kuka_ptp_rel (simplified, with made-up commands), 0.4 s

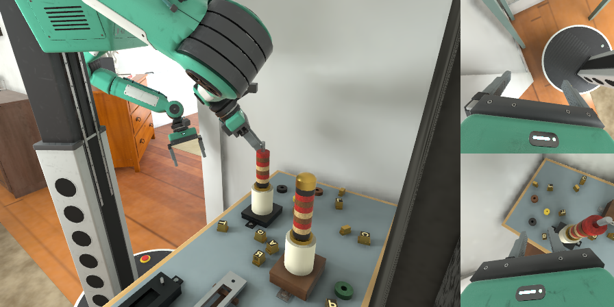R joints 61 19 -114 114 13 -84 -74, 446 -5 951, 60 7 -79, 13 -99 1, 45. L joints -49 4 8 113 33 -51 97, 166 265 777, 29 -28 -92, -88 -46 -14, 110. Torso joints 861. Base. Camera 451 -747 1254, -11 91 -40, 99 10 -3

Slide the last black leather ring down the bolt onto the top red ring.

R: PTP_REL {A1 -4.40, A2 -6.50, A3 0.54, A4 -18.25, A5 0.07, A6 7.29, A7 1.88}
L: PTP_REL {A1 -0.05, A2 0.01, A3 0.01, A4 0.05, A5 0.03, A6 0.01, A7 -0.01}
